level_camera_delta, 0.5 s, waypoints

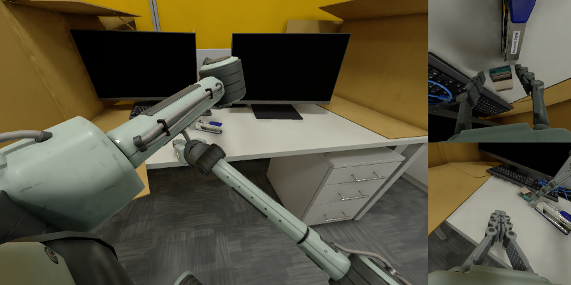R -136 325 476, -51 35 78, 84 0 55, 0. L -99 324 698, -37 93 7, -17 0 -99, 70. Camera 1108, 0 56 83, 100 0 0

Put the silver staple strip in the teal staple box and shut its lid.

R490514516500500500500 L500499500500500500500
